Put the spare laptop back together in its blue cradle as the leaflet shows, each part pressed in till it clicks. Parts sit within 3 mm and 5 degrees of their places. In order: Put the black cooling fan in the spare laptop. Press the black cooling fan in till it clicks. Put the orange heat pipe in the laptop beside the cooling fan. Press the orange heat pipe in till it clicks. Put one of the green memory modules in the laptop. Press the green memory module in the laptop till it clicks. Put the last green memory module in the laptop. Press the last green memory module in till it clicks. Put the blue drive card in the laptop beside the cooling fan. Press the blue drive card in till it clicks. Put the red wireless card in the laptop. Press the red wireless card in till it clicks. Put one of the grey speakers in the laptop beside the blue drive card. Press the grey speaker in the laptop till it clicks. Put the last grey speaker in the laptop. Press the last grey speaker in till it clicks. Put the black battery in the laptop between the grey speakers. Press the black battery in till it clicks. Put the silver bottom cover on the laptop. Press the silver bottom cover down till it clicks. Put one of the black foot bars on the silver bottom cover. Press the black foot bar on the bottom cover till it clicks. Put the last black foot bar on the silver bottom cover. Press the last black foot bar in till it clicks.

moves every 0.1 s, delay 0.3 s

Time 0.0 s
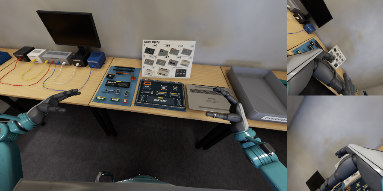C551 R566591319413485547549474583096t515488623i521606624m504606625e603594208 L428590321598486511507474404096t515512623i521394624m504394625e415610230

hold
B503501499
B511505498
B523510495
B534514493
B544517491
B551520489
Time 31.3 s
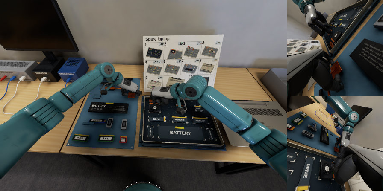C551 R513620338488599508417486554000t521544581i517548625m506543575e591588274 L481632361501598518400500506021t516479607i517429608m506455563e421578296

R515480500i500501500 L500489500
R529482498 L500480500
R541487497 L501471500
R549493496i500502501 L501462500e491484506
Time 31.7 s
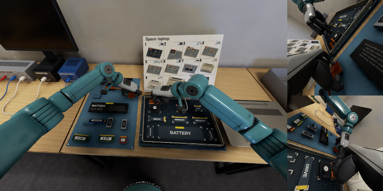C551 R514617338488599508417486554000t521544581i517547624m506543575e592587274 L481631360501598518400500506021t516479607i517429608m506455563e421578296

R552496497i500502501 L500460501e491482507
R552497497 L500462500
R552497497 L500469500
R552498496 L500476500
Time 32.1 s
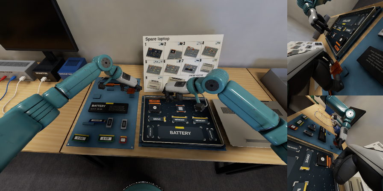C551 R530612337488599508417486554000t521543581i518546624m506543575e603582269 L482620361501598518400500506021t516479607i517429608m506455563e418574298

R552498496e524481478 L500486500
R552498496
R550497497 L500499500
R544498497
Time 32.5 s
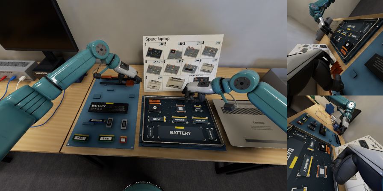C551 R552610335488599508417486554000t521544581i518547624m506543575e614576259 L482607361501598518400500506021t516479607i517429608m506455563e416569300

R536498498
R528499498 Lt501494498
R518500499
R508500500
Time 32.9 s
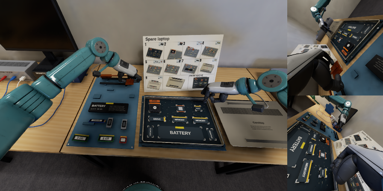C551 R572609333488599508417486554000t521544581i518547624m506543575e622569252 L482605361501598518400500506021t516479607i517429608m506455563e416568300

hold
hold
hold
hold
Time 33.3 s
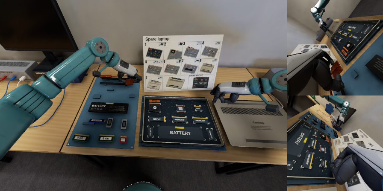C551 R581609333488599508417486554000t521544581i518547624m506543575e623568249 L482605361501598518400500506021t517479607i517429608m506455563e416568300

hold
L500499501
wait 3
L503500499
L516500497
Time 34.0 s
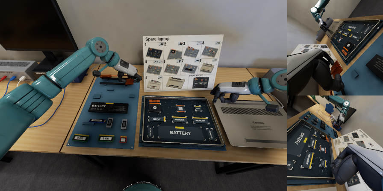C551 R581609333488599508417486554000t521544581i518547624m506543575e623568250 L482605361501598518400500506021t517479607i517429608m506455563e416568301

L539500494499500499500e519495508
L563499489498500499500e532488512
L580498481497499499500e544484514
L590497473e552481512
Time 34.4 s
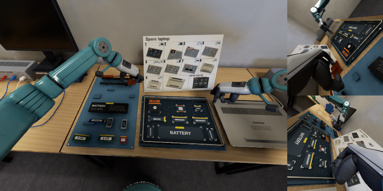C551 R581609333488599508417486554000t521544581i518547624m506543575e623568250 L486605360501598517400500506021t517479607i517429608m506455563e417568301

L589498468500500500500e554479509
L581499466501500501500e552478504
L567500468502499501500e546480500
L549500474503499501500e535483497
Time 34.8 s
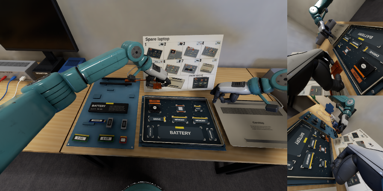C551 R581609333488599508417486554000t521544581i518547624m506543575e623568250 L520605351502599514400502505021t517479607i517429608m506455563e434562306

L530501483e522489497
L513501492e510495499
L503500498
hold
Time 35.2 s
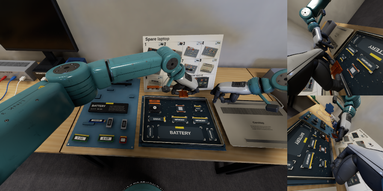C551 R581609333488599508417486554000t521544581i518547624m506543575e623568250 L545605339500599517400499504021t517479607i517429608m506455563e454554306

hold
L500507500
L500514500
L500523500
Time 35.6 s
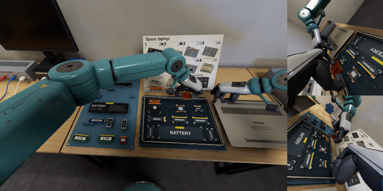C551 R581609333488599508417486554000t521544581i518547624m506543575e623568250 L547605337500599517400500504021t517479607i517429608m506455563e457552306

L500528500
L500531499
L500529500
L500523500
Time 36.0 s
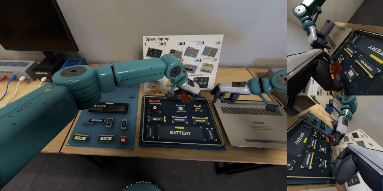C551 R581609333488599508417486554000t521544581i518547624m506543575e623568250 L547612337500599517400500504021t517479607i517429608m506455563e457555305

L500516500
L500508500
hold
hold
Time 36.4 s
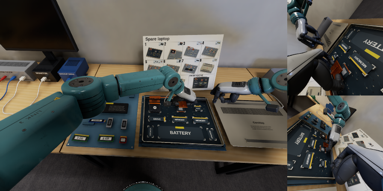C551 R581609333488599508417486554000t521544581i518547624m506543575e623568250 L547623337500599517400500504021t517479607i517429608m506455563e459562303

hold
L500511500504502502500
L500520500507503504500
L501518500506503504500
L500509501
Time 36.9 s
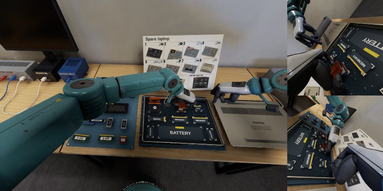C551 R581609333488599508417486554000t521544581i518547624m506543575e623568250 L547624337500599517400500504021t517479607i517429608m506455563e459563302

L500505500
Lt499496498i500504499
Lt500498499i500501500
L500501500t500501500i500499500
